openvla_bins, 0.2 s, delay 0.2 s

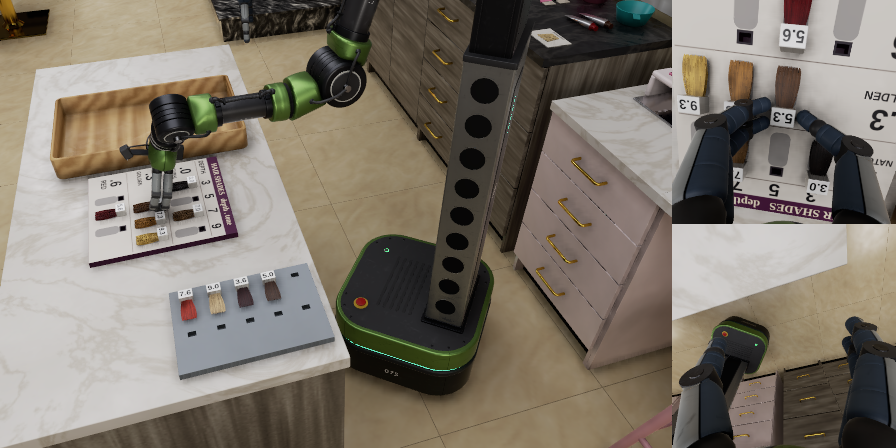R -275 -606 1803, -2 74 67, -10 -67 74, 126, tips 0 -75 146, 12 74 147, -12 74 147. L -392 -55 1284, -24 83 50, -34 -56 76, 28, tips 0 23 145, 12 -22 147, -12 -23 146. Base. Camera 845, 0 -75 -67

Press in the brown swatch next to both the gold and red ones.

128 128 128 128 128 128 255 128 128 128 128 128 128 128 128 128 122 121 132 137 130 134 62 128 129 129 128 127 128 128 128 128 128 128 128
